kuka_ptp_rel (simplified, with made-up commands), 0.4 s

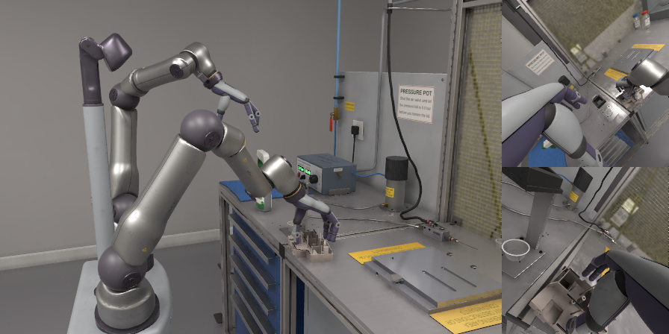R joints -21 28 118 -89 26 92, 556 -83 941, 2 0 -100, 100 6 2, 82, tips 17 0 136, 27 98 138, 5 99 138, -16 99 134. L joints -52 1 92 -38 76 44, 375 116 1247, 0 0 -100, -99 13 0, 106, tips 17 12 136, 28 -115 137, 5 -116 138, -18 -116 134. Camera 70 -1231 1443, 25 94 -23, 97 -26 -1

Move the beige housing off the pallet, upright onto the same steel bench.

R: PTP_REL {A1 -0.38, A2 -0.26, A3 0.20, A4 0.48, A5 0.52, A6 0.23}
R: GRIP(90.7)
R: SET_thumb({thumb_x 0.0, thumb_y -4.8, thumb_z 0.5})
R: SET_index({index_x 1.3, index_y 8.2, index_z 0.0})
R: SET_middle({middle_x 0.0, middle_y 8.5, middle_z -0.5})
R: SET_ring({ring_x -0.3, ring_y 7.8, ring_z 0.0})
